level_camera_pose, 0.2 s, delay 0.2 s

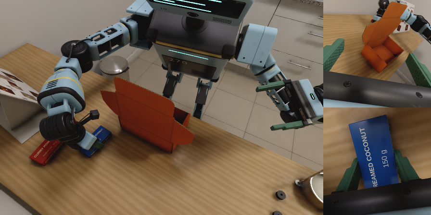R -228 657 348, 19 94 28, 83 0 -55, 56. L 318 412 336, -97 21 -10, -15 -24 96, 110. Base. Camera 1474, 3 78 62, 100 -4 0
R443664337519594528583500445056 L579603334403521490485476596110 B500500500

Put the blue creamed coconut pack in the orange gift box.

R443656337519594528583500445046
